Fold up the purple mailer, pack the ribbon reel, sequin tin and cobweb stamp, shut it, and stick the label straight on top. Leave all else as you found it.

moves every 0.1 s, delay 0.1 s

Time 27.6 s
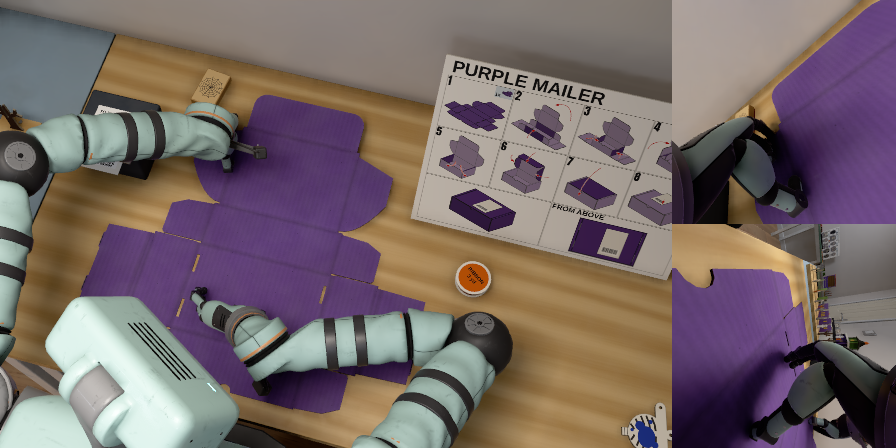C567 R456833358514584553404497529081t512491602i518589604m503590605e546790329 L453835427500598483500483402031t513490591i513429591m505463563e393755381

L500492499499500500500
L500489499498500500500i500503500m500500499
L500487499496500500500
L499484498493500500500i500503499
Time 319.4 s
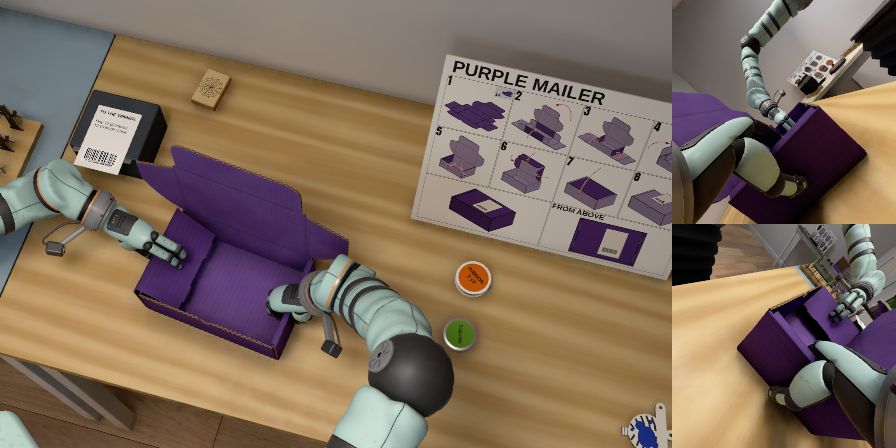C567 R481833353508600497405508531006t514530604i517548602m504550603e519733305 L432824373549585480422553533039t513487605i517436605m504436605e344773346

Lt500498500i500501500m499500500
Lt500498500
L501500499500500502500t500493499i500504499m500502499
L501499499503500508500t502478495i500514497m501508498
L500497498506500514500t503465487i500523493m501513496
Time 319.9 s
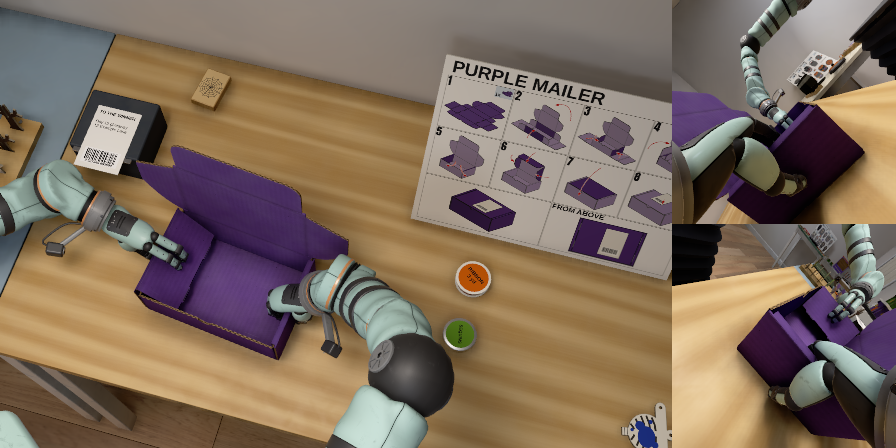C567 R481833353508600497405508531006t514530604i517548602m504550603e519733305 L432824373549585480421553533037t513485605i517436605m503436605e344773346

L501499498506500516500t504464485i499524492m500512496
L504503498506500516500t504470486i499520493m500511497
L506504497506500516500t504476489m500508499
L506504497506500516500t504478490i500512496m500504500
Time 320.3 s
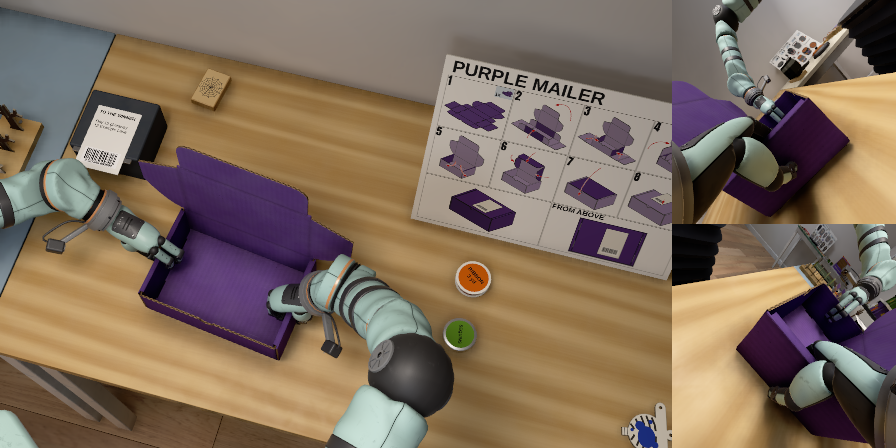C567 R481833353508600497405508531006t514530604i517547602m504549602e519733305 L430825373528595488412530536006t512469601i517452602m504449601e345764349

L505505498507501515500t503481492i500507498m500500501
L504506498507501515500t502487495i501501500m500497501
L505508499506504515500t502494498i501497501m500495502
L506509499506507514500t501499500i501496502
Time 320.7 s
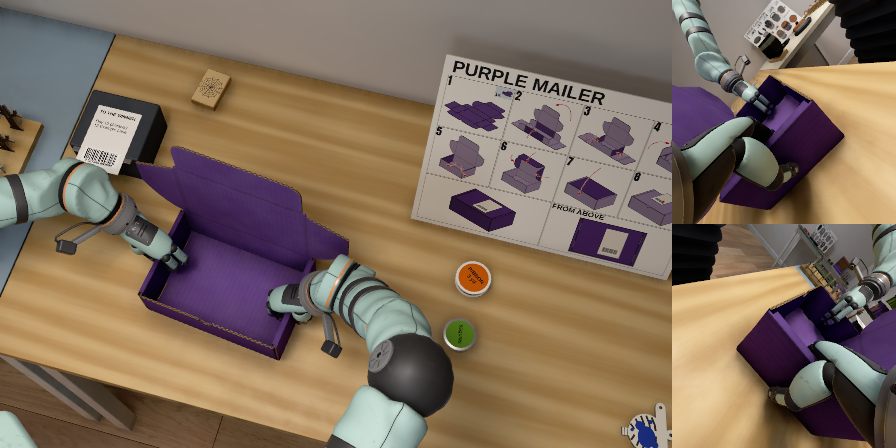C567 R481833353508600498405508531006t514530604i517547602m504549603e519733305 L430827373505600498408506538005t513469602i517453602m504451602e351755352

L505507499504505509500t500502501i500495502m500496502
Lt499502501i500496501m500497501
Lt499502500i500497500m500497501
Lt499502500i500498500
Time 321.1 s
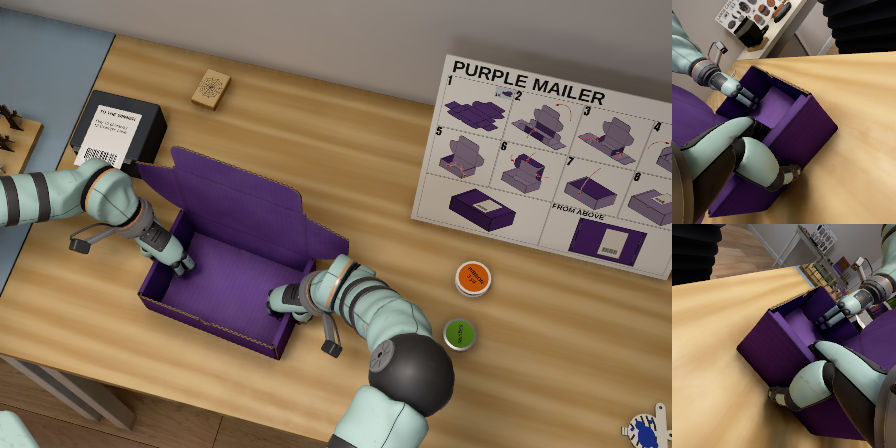C567 R481833353508600497405508531006t514530604i517547602m504550603e519733305 L431830373492600504411491544015t513474603i518447605m504446604e358752354

Lt499499500i500501500m500501500
Lt500495500i500505500m500503500
Lt501489497i500508498m500505499
L500500500t502482494i500512496m500506498
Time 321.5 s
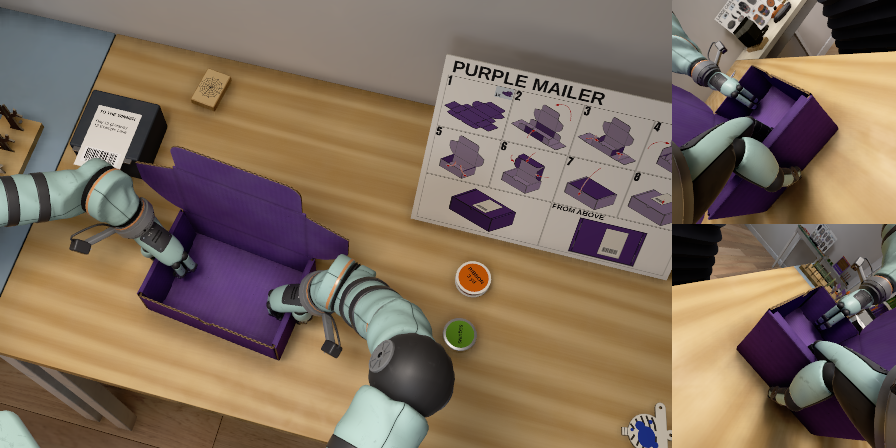C567 R481833353508600497405508531006t514530604i517547602m504550603e519733305 L431830373492600504411491544016t513475604i518446605m504446604e358752354

L499500500t502479492i499512496m500506498
L499499500t502480492
L500498499i499509497m500503499
Li500511496m500504499
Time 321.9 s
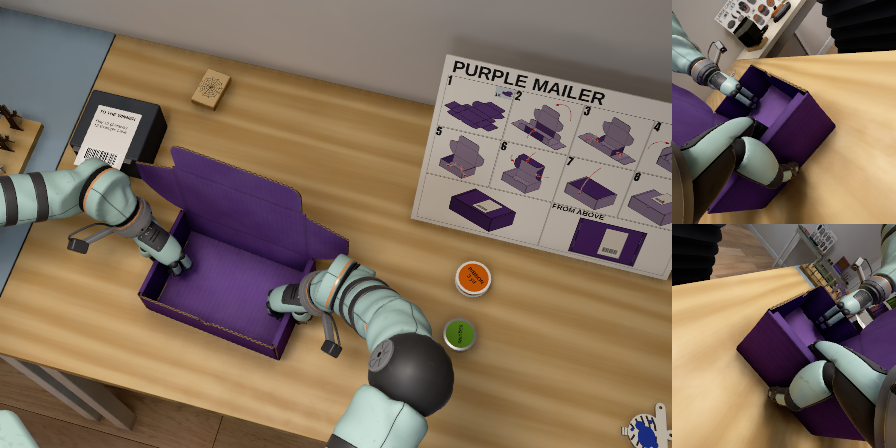C567 R481833353508600497405508531006t514530604i517547602m504549603e519733305 L430830374492600504411491544005t513468603i517451604m504451603e357752354

L501500499t502482493i500512496m500505499
L501502499i500512495
L501504499t502481492i499512495m500505498
L500507500
L500509500
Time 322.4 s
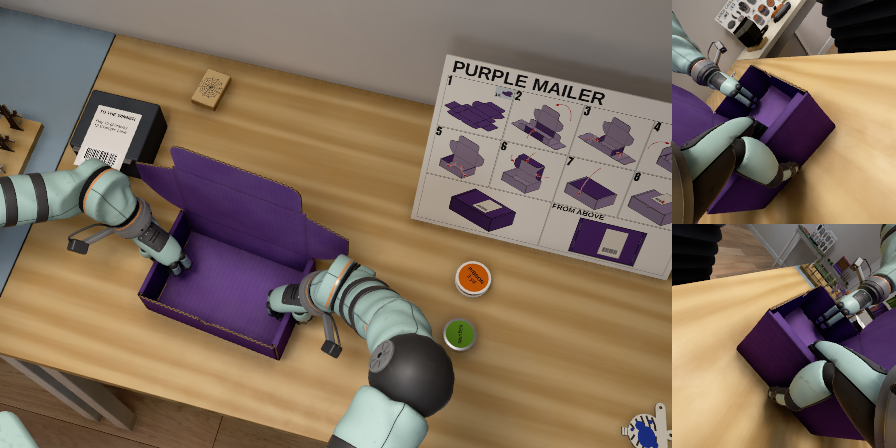C567 R481833353508600498405508531006t513530604i517548602m504550603e519733305 L430831374493600504411492544004t513469603i517452604m503453603e357753354

L500510500
L500512500
L500512500
hold
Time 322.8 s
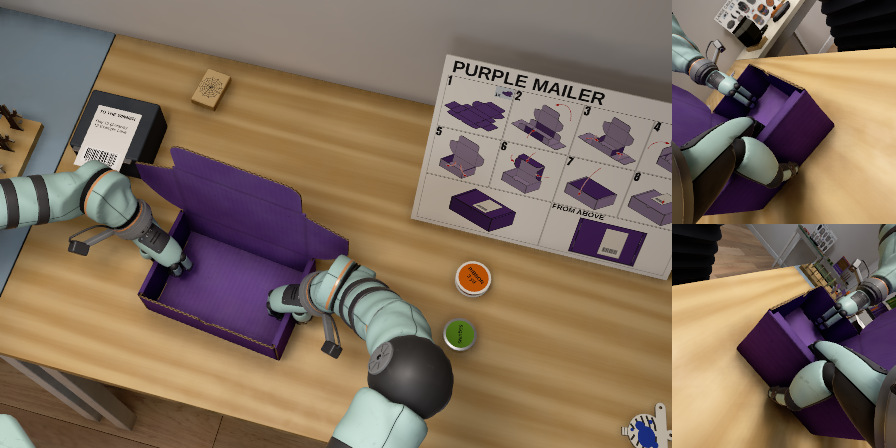C567 R481833353508600498405508531006t513530604i517548602m504550603e519734305 L430832374493600504411492544004t513469603i517453603m503453603e358754354

hold
R502505499t500503499i500501501m500501501
R501503499t500499500i500499500m500499500
R501501499i500501500m500501500
R500498499t500498500i500502500m500502500
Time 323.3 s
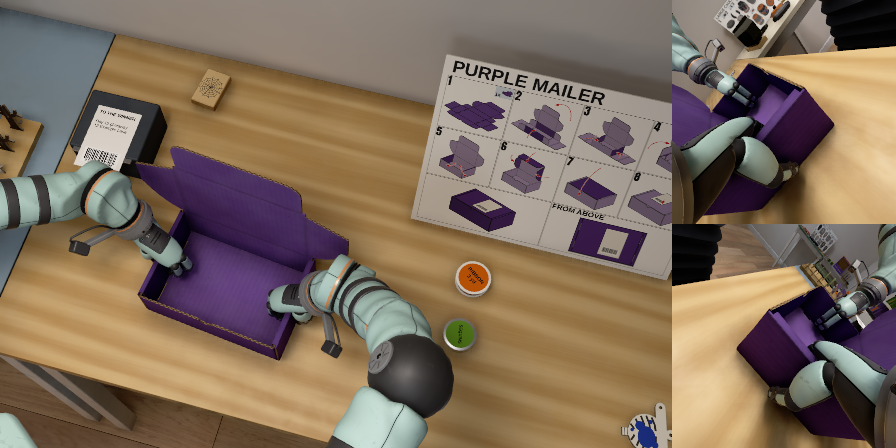C567 R481833353508600497405508531007t513529604i517548602m504549603e519733305 L431832374493600504411492544004t513469603i517453603m503453603e358754354

R500496500t500498500i500503500m500504500
R500494500t500497500i500503500m500504500
Rt500489500i500511501m500510501
R500496500t500484500i500518502m500516502
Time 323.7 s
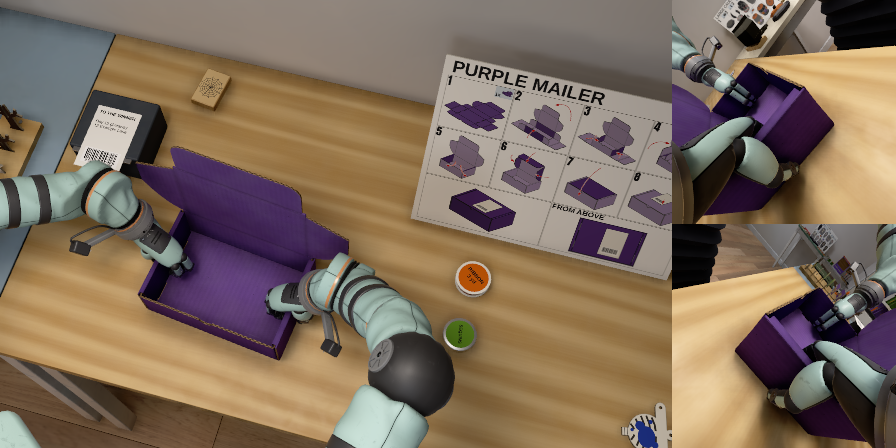C567 R481832353508600497405509531017t513525604i517553603m504555603e518731305 L431832374493600504411492544004t513469603i517453603m503453603e357754354

R500484499500501501500t500484500i500518502m500515502
R500470498500502501500i500511501
R500464497500503501500t500494500
R499464497500503502500
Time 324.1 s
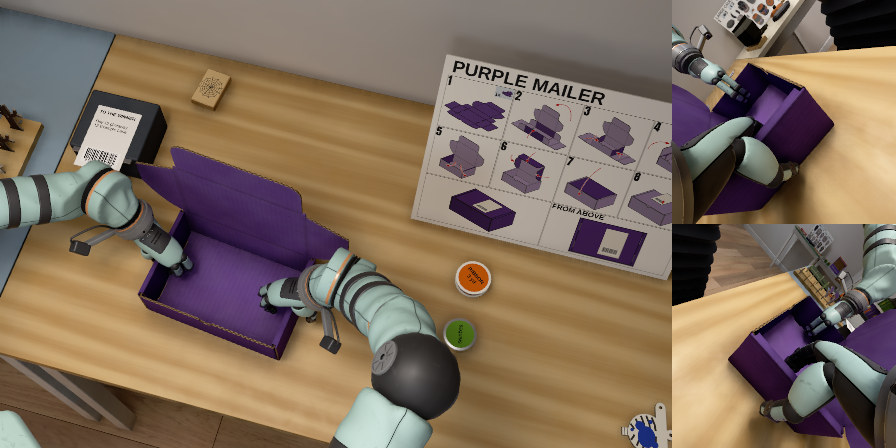C567 R481823352507600498406508533047t513510604i517570605m504569605e519726303 L431832374493600504411492544004t513469603i517453603m503453603e357754354

R496466497501503503500m500501500
R492470497503504504500
R480476495506504507500
R469482493509504510500
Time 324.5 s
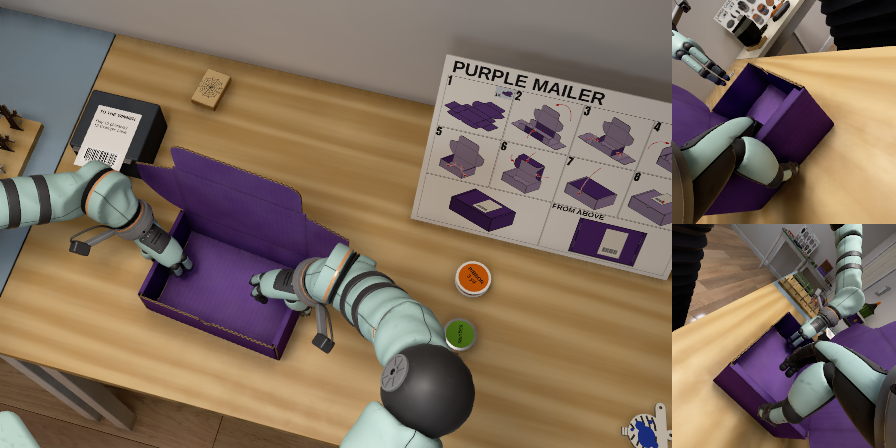C567 R476808350500600503408499539050t513508604i517571605m504570605e522714295 L431832374493600504411492544004t513469603i517453603m503453603e357754354

R465488494509504510500
R463493497508504509500
R463500503505502506500
R463505509502501503500
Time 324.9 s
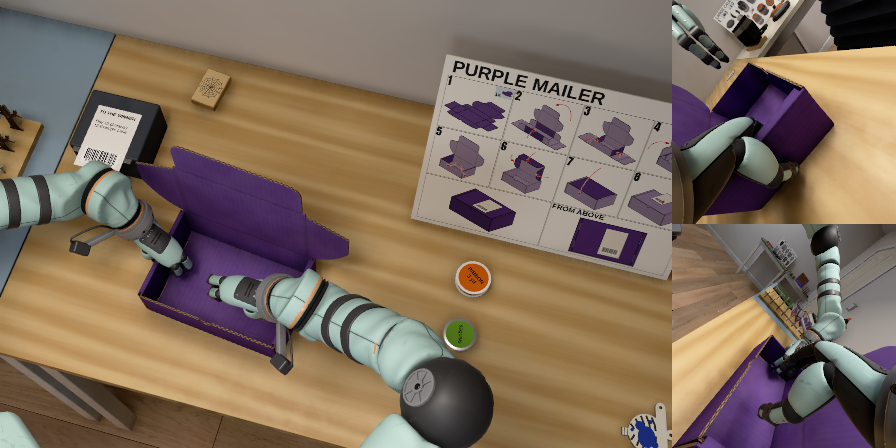C567 R461804349489598514411484543050t513508604i517571605m504570605e526717294 L431832374493600504411491544004t513469603i517453603m503453603e357754354

R463508512
R464510513
R466510512
R469509511
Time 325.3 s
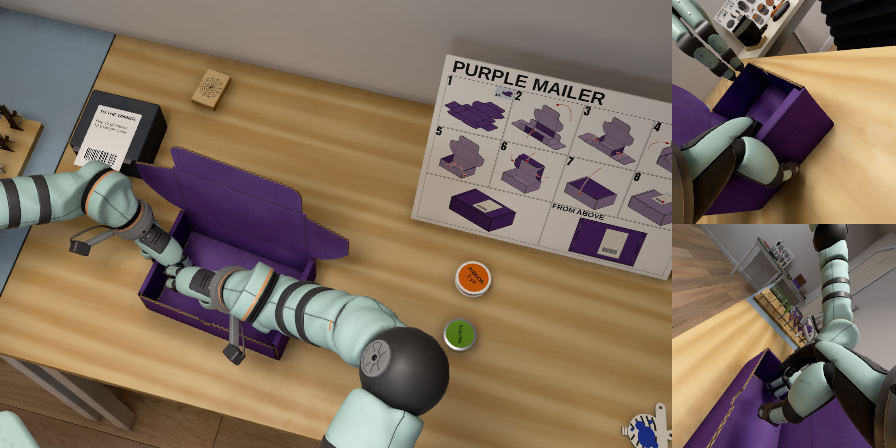C567 R443809355488598515412483543050t513508604i517571605m504570605e513722305 L431832374493600504411492544004t513469603i517453603m503453603e358754354

R473509510
R479508508
R488504505
hold
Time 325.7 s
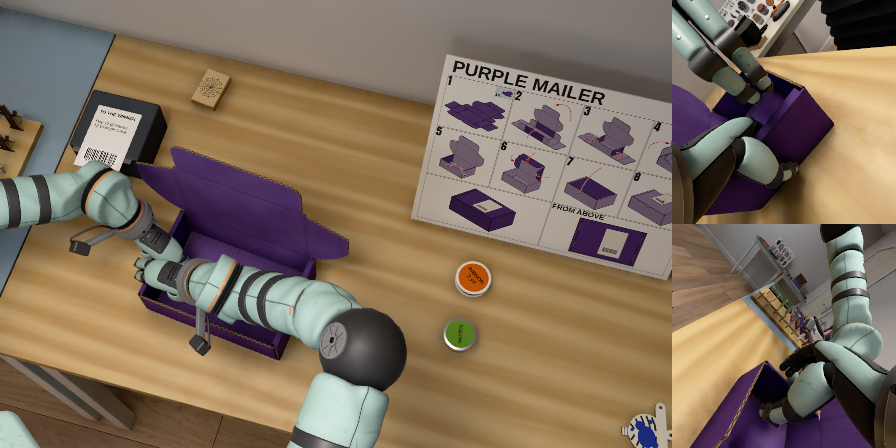C567 R434812358488598515412482543050t513508604i517571605m504570605e505726310 L431832374493600504411492544004t513469603i517453603m503453603e358754354

hold
hold
hold
R501500500
R502500499
